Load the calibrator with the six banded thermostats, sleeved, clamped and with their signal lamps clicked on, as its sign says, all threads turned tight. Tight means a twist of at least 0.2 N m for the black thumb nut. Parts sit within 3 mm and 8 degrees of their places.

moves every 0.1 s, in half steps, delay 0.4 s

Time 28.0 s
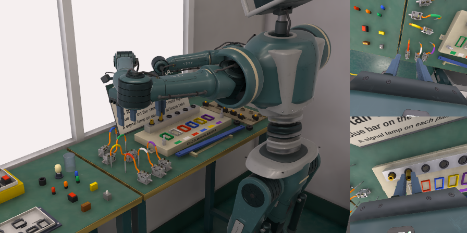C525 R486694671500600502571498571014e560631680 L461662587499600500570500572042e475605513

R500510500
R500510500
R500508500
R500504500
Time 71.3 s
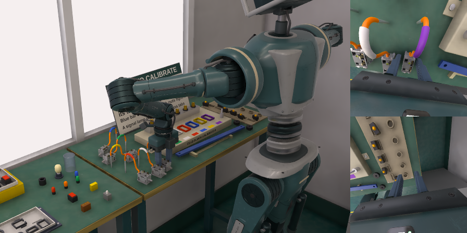C525 R595685724501600501571499571031e664616700 L491711599500600501569499573031e465618539

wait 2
L501474502
L500444504
L503428510
L509426518
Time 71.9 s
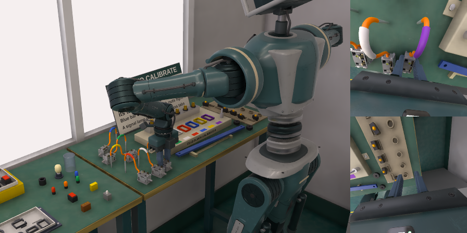C525 R595685724501600501571499571031e664616700 L491711599500600501569499573024e465618539

L517428534
L525436550e492470555
L536452571e489474584
L542468587e495482610
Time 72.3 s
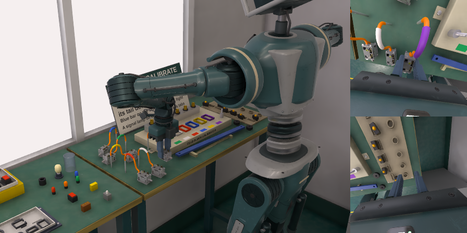C525 R595685724501600501571499571031e664616700 L492697601500600501569499572024e465613536

L546484595
L547496597
L549500596
L550500598
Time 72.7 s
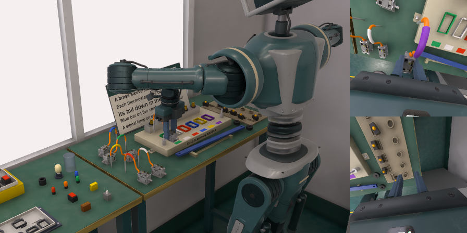C525 R595685724501600501571499571031e664616700 L500686615500600500569500572024e463607554

L550500598
L549500596503502501500
L546498595e547504588
L546500595500502500500e556504588
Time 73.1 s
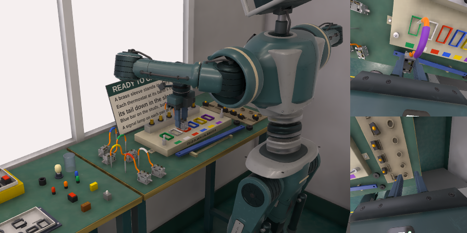C525 R595685724501600501571499571031e664616700 L510686637500600500569500573024e467609579

L547498597
L549500596
L548500595
L545500594
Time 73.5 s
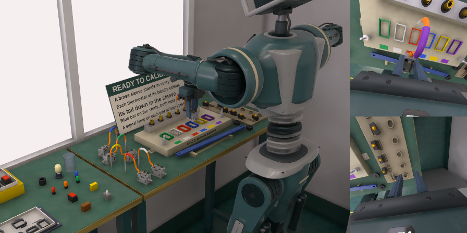C525 R595685724501600501571499571031e664616700 L521686658500600500570500572024e478610600

L542502587
L535506574
L522516547
L509522527
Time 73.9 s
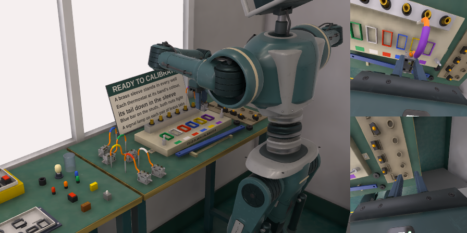C525 R595685724501600501571499571031e664616700 L531686679500600500570500572024e494614616

L501516511
hold
hold
hold
